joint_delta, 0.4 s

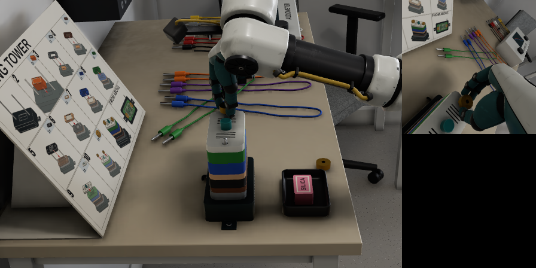R joints 41 1 70 -35 -100 69, 565 -339 1000, 0 1 -100, 18 -98 -1, 18, tips 15 30 124, 24 64 125, 6 63 125, -9 41 58, -21 41 52. Torso joints 424. Base. Camera 599 524 1441, 1 -87 -50, -100 3 -8

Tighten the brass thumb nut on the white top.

R610495295488397802499t501499500i500501500m500501500r500500501l500500501 B500500500
